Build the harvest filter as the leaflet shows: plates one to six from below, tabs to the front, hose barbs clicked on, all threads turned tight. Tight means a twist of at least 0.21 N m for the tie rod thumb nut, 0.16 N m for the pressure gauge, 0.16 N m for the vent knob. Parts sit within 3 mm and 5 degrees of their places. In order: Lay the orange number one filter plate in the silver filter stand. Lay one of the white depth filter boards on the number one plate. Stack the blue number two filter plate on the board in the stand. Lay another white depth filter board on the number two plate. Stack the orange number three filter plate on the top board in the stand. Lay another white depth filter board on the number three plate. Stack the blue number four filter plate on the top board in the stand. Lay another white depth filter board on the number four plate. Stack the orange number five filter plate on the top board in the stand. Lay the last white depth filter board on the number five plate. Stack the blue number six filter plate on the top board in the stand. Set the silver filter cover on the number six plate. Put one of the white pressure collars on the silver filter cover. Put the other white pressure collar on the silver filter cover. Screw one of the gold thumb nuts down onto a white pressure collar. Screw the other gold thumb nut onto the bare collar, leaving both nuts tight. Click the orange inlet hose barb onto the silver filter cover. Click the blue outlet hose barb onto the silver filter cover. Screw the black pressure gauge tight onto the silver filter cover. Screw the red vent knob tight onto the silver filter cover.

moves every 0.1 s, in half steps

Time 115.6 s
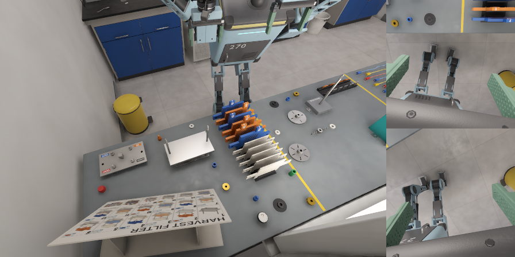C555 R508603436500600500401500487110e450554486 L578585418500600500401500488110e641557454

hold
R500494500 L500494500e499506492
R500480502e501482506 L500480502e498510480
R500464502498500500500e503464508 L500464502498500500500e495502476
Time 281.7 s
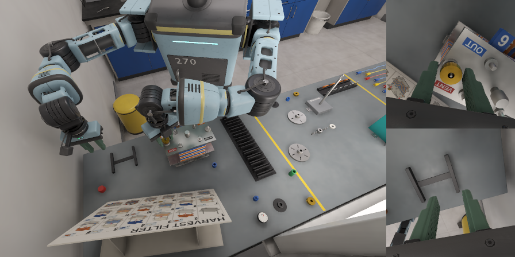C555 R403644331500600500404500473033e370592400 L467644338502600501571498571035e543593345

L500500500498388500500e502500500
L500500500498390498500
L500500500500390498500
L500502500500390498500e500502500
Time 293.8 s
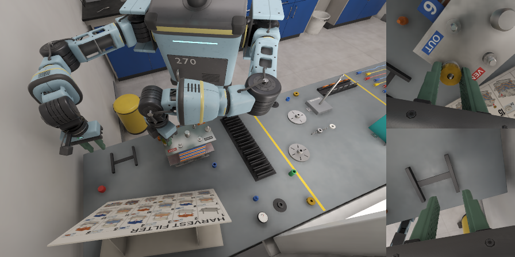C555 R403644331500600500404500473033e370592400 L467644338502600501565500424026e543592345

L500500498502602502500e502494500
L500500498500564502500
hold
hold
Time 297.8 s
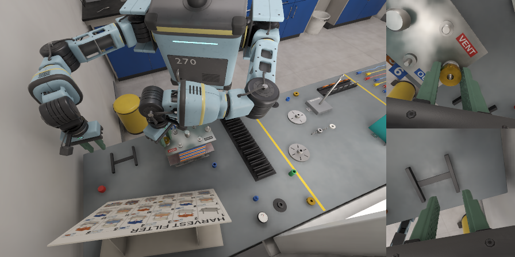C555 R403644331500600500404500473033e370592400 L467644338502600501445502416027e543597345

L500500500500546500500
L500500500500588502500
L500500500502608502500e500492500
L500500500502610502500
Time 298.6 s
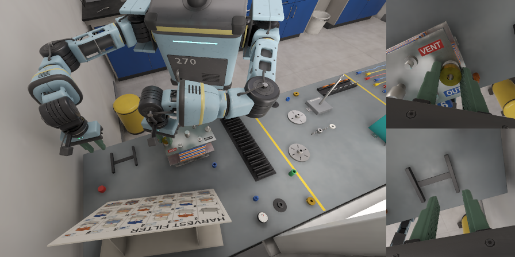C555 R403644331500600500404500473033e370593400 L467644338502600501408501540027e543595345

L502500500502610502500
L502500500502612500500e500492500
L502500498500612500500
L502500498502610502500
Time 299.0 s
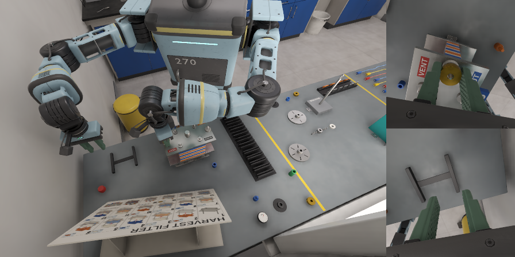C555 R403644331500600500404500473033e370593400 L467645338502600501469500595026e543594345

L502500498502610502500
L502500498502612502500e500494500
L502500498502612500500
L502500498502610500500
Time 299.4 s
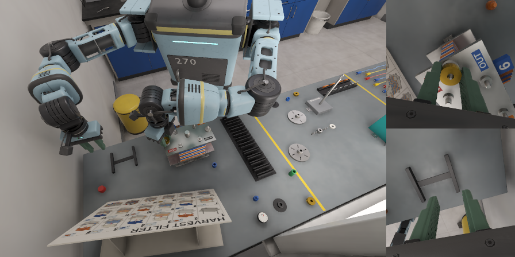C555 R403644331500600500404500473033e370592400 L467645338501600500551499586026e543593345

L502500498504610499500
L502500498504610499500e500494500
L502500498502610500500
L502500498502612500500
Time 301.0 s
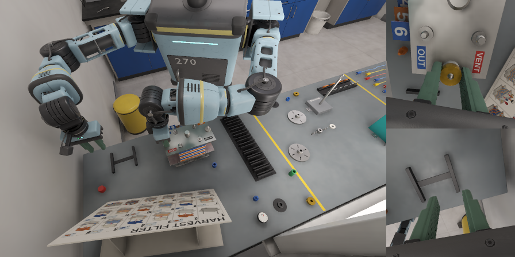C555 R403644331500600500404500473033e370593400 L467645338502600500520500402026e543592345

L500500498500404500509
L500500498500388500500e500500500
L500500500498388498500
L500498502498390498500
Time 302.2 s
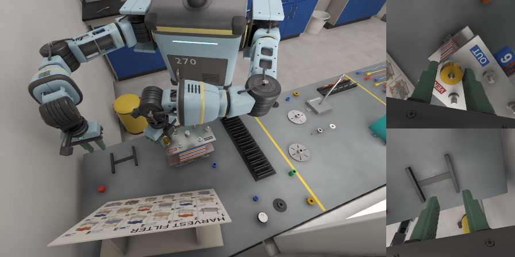C555 R403644331500600500404500473033e370592400 L467645338501600501545499589035e543593345

L500500500500390498500e500502500
L500500500500390498500
L500500500498388498500
L500500500498388498500e500502500
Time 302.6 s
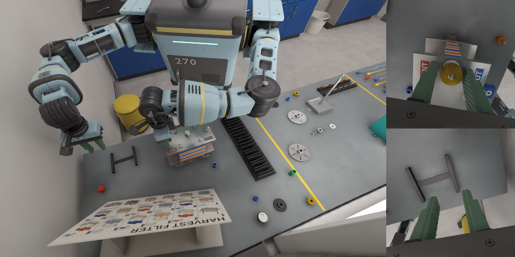C555 R403644331500600500404500473033e370593400 L467645338502600501463500593035e543595345

L500500500498390500500
L500500500498390500500
L500500500498388498500e502502502
L500500500498388498500
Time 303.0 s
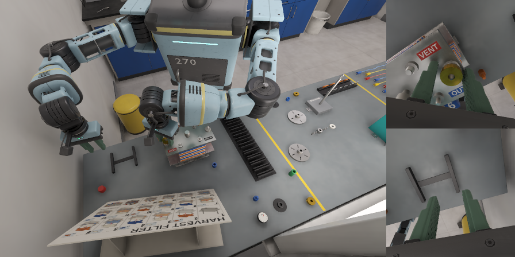C555 R403644331500600500404500473033e370593400 L467645338502600501406501534035e543595345

L500500500498390500500
L500502500500390500500e500504500
L500500500500388498500
L500498500498388498500
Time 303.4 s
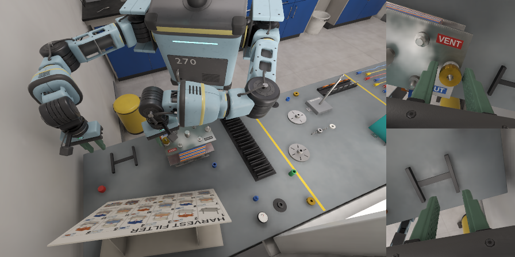C555 R403644331500600500404500473033e370592400 L467645338502600501412502452035e543596345

L500500500498398500500
L500500500498436500500e502500500
hold
hold
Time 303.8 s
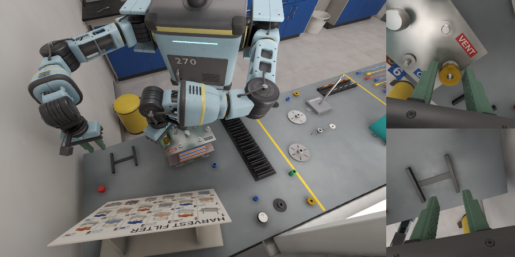C555 R403644331500600500404500473033e370592400 L467645338501600501446501416035e543597345

hold
L500500500500500500465
hold
hold
hold
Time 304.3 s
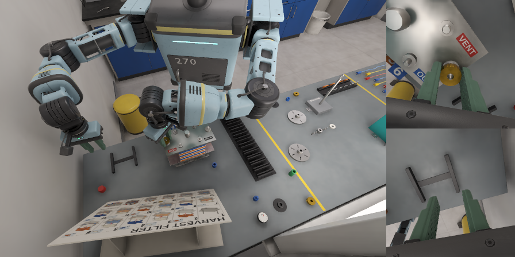C555 R403644331500600500404500473033e370592400 L467645338501600501446501416026e543597345

L500500498500526500500
L500500498502570500500
L500500498502600502500
L500500500502610502500e502492498
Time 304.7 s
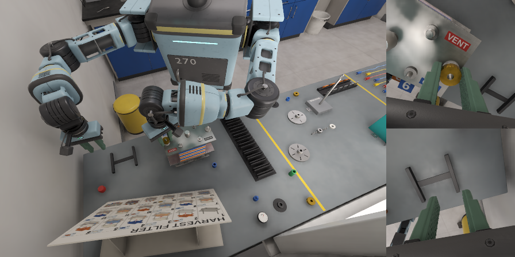C555 R403644331500600500404500473033e370592400 L467645338501600500414501448026e543597345

L500500500502612500500
L500500500502612500500
L500500500504610499500
L502500500504610499500e500492500
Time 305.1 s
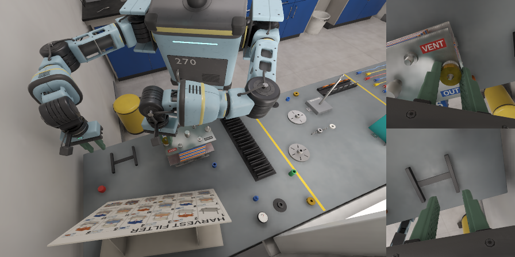C555 R403644331500600500404500473033e370593400 L467645338501600500405501530026e543596345

L502500500502612500500
L502500500502612500500
L502500500502610500500
L502500500502610502500e502492500
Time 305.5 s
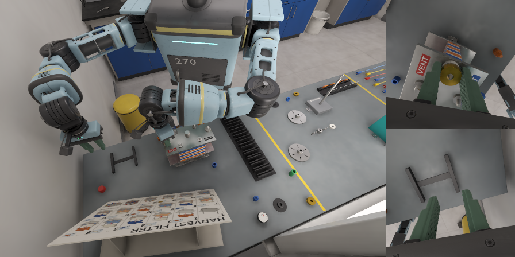C555 R403644331500600500404500473033e370593400 L467645338502600500459500591026e543595345

L502500500504612501500
L502500498504612499500
L502500498502610500500
L502500498502610502500e502494498
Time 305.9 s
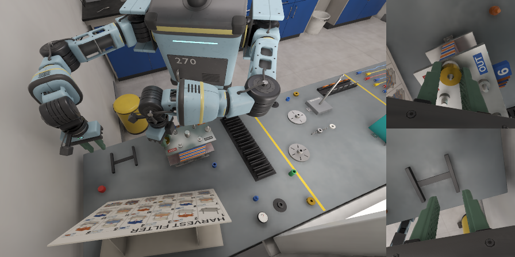C555 R403644331500600500404500473033e370592400 L467645338501600500541499591026e543594345

L502500498504612501500
L502500498502612500500
L502500498502612500500
L502500498502612500500e500494500
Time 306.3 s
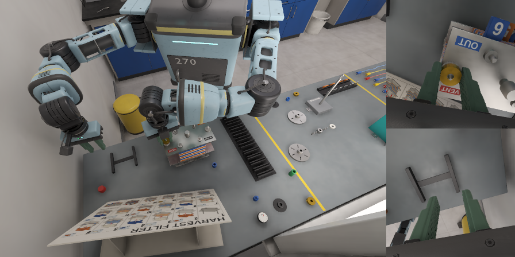C555 R403644331500600500404500473033e370593400 L467645338501600501595498530026e543594345

L501500496502612500500
L501500496502612502500
L501500496502612502500e502496500
L501500496500614502500
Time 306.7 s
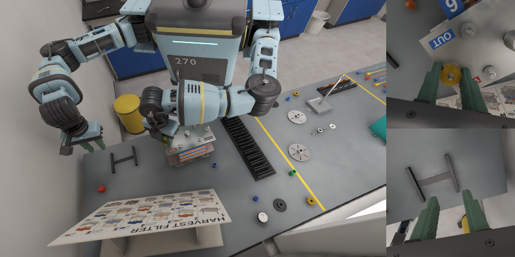C555 R403644331500600500404500473033e370593400 L467645338502600501586499449026e543593345

L500500498500614502500
L500500498502612502500
L500500498502588502500e500494500
L500500498500544500500
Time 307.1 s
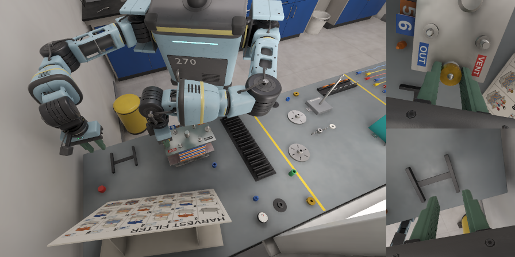C555 R403644331500600500404500473033e370592400 L467645338501600501527501404026e543592345

L500500498500514500500
hold
hold
L500500498500454500510
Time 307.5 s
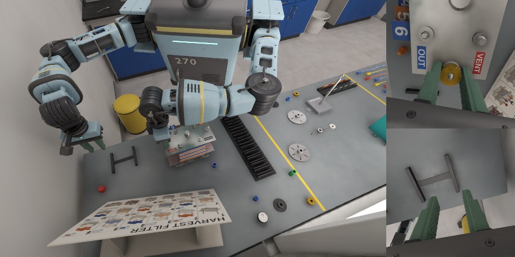C555 R403644331500600500404500473033e370592400 L467645338502600501521501402026e543592345

L500500498498408500509
L500500498498390498500
L500500500498388498500e500498500
L500500500498388500500
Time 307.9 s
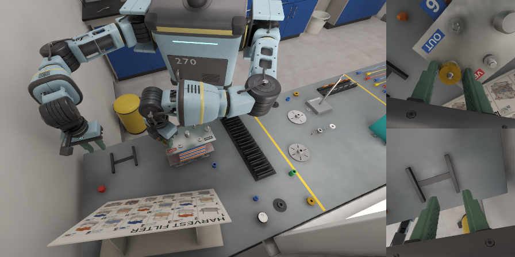C555 R403644330500600500404500473033e370593400 L467645338502600501583499444035e543593345

L500500500498390500500
L500500500500390498500e500500500
L500500502500390498500
L500500500498388498500
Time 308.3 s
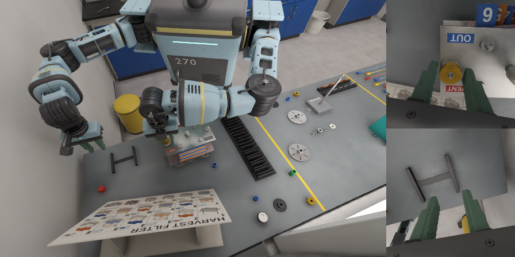C555 R403644331500600500404500473033e370593400 L467645338502600501597498525035e543593345

L500500500498388498500
L500500500498390498500e502498502
L500500500498390498500
L500500500498388500500
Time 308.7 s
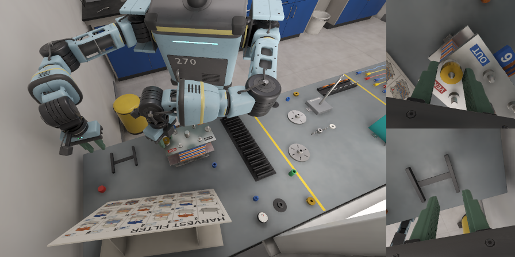C555 R403644331500600500404500473033e370592400 L467645338502600501545499589035e543593345

L500502502500388500500e500504500
L500498500500390498500
L500498500498390498500
L500502500498390498500e500502500
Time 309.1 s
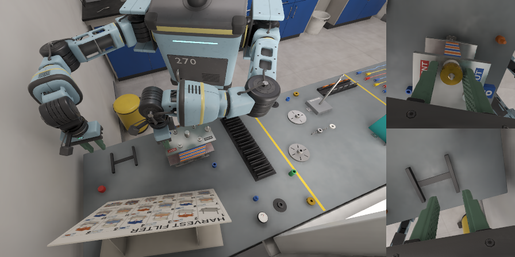C555 R403644331500600500404500473033e370592400 L467645338502600501463500593035e543595345

L500500498498388498500
L500500500498388500500
L500500500498390500500e502504500
L500500500498390498500
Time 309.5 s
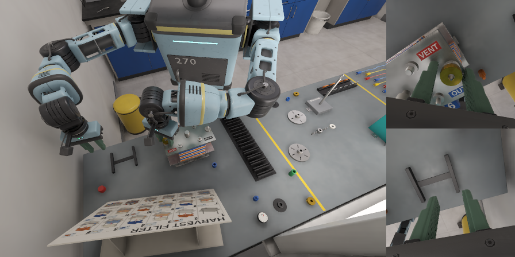C555 R403644331500600500404500473033e370592400 L467645338501600501406501534035e543595345

L500500500498388498500
L500502500498388500500e502504500
L500500500498390500500
L500498500500390500500
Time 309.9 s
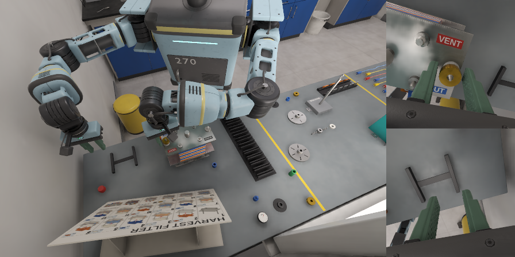C555 R403644331500600500404500473033e370592400 L467645338501600501412502452035e543596345

L500500500500396500500e500504500
L500500500498436498500
L500500500500478498500
hold
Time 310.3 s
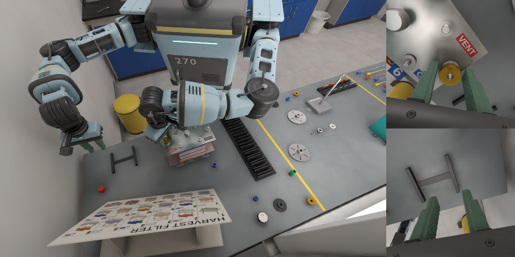C555 R403644331500600500404500473033e370592400 L467645338502600501446502416035e543597345

hold
L500500500500500500465
hold
hold
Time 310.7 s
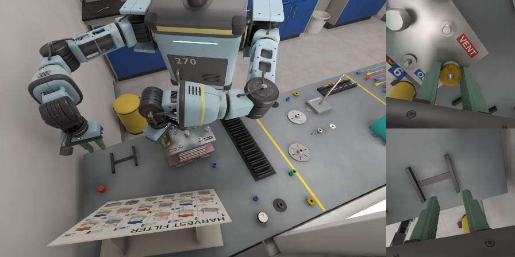C555 R403644331500600500404500473033e370592400 L467645338502600501446502416027e543597345

hold
L500500498498506502500
L500500498500536502500
L500500498500566500500
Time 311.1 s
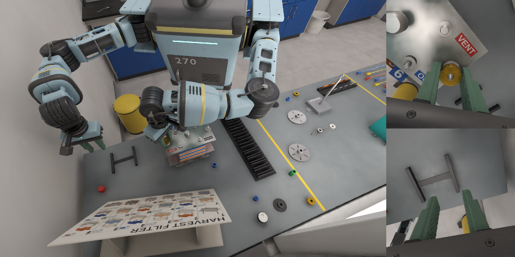C555 R403644331500600500404500473033e370592400 L467645338501600501437502422027e543597345

L500500500500580500500
L500500500502578502500
L500500500502548500500
L500500500500516500500
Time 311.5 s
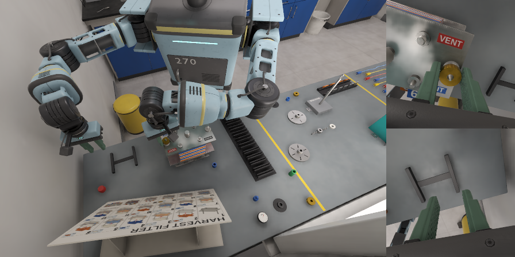C555 R403644331500600500404500473033e370592400 L467645338501600501408502461028e543597345

hold
hold
hold
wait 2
L500500500500544500500e500492498
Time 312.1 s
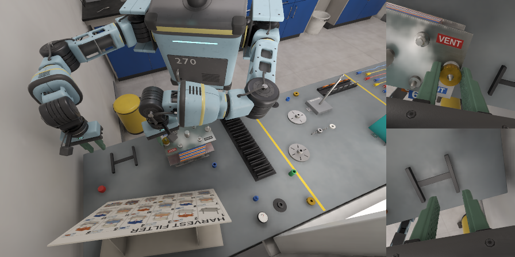C555 R403644331500600500404500473033e370592400 L467645338501600501406502467027e543597345

L500500500502580500500
L500500500502558500500
hold
hold
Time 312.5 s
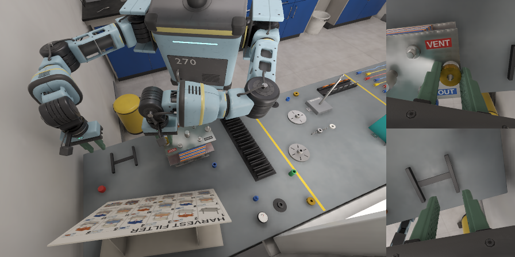C555 R403644331500600500404500473033e370593400 L467645338502600501400502500026e543596345

hold
hold
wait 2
L500500502500546502500
L500500502502582502500e504494499
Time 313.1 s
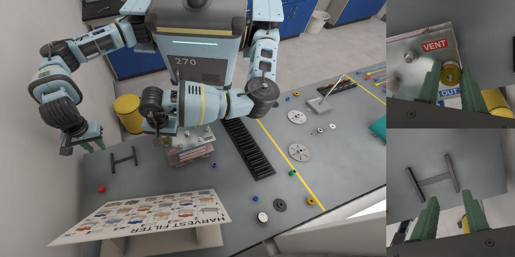C555 R403644331500600500404500473033e370593400 L467645338501600501402501522026e543596345

L502500502502560500500
L502500502500524500500
hold
hold
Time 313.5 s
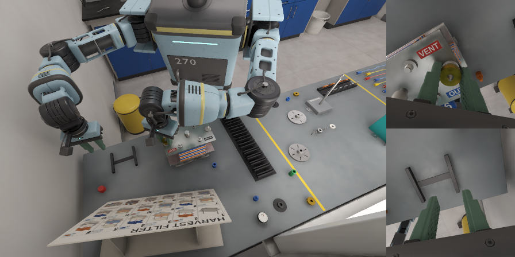C555 R403644331500600500404500473033e370593400 L467645338501600501408501538026e543595345

L502500500502546500500
L502500500502582500500
L502500500502560500500
L502500500500524500500
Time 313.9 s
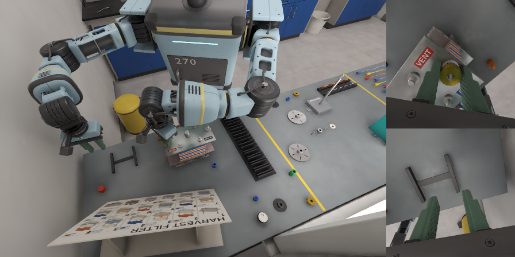C555 R403644331500600500404500473033e370593400 L467645338501600501429500570028e543595345

hold
hold
hold
L502500500500502500510
hold
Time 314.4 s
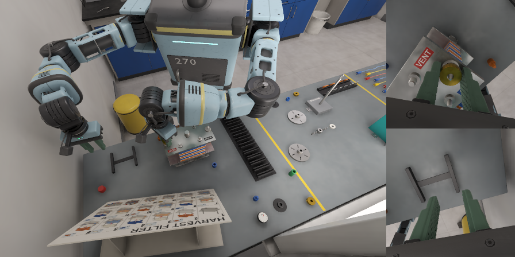C555 R403644331500600500404500473033e370593400 L467645338501600501430500571028e543595345

hold
hold
hold
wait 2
L502468500500498500504
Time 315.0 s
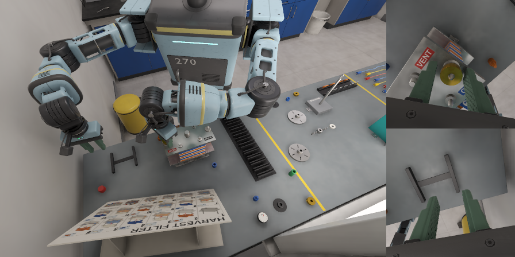C555 R403644331500600500404500473033e370593400 L467645338501600501430500572038e543595345

L508440497
L542448485498488500500e541468491
L579472474496478503500e579482486
L598486467496472503500e600494489
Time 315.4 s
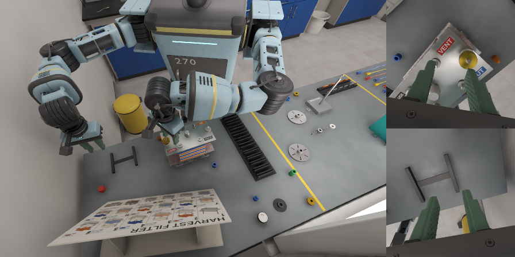C555 R403644331500600500404500473033e370593400 L476635335500600499424501565042e553590343

L601492464496470503500
L601500464496470503500
L600504467496472501500
L602512466496472501500
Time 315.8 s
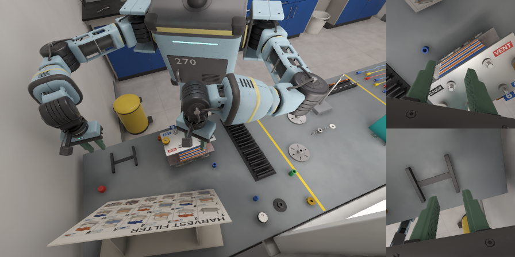C555 R403644331500600500404500473033e370593400 L498634327499600496411501546042e575591343

L602520466496470501500e589508519
L600526467496470501500e583508524
L598530467496470499500e578512527
L596534467498470498500e572514530
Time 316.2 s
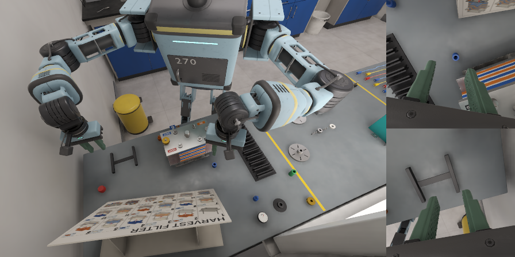C555 R403644331500600500404500473033e370592400 L521640319500600493403501525042e594593348

L596536467498472498500e569514533
L597534465496472499500e563512534
L596536467496472499500e561512536
L596534467496470499500e553512536
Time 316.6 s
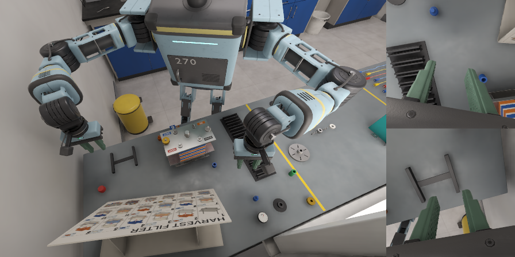C555 R403644331500600500404500473033e370593400 L542648312502600490400502503042e608596356

L596534467496470501500e549510536
L598534467496472501500e545508535
L598536467496472499500e538508532
L596534465496470499500e531508529
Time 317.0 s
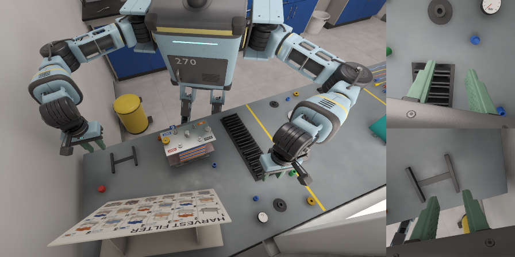C555 R403644331500600500404500473033e370593400 L563656304504599488402502480042e618598363

L596534467496470499500e527506526
L598536467496472499500
L596534467496472499500
L594532468496472499500
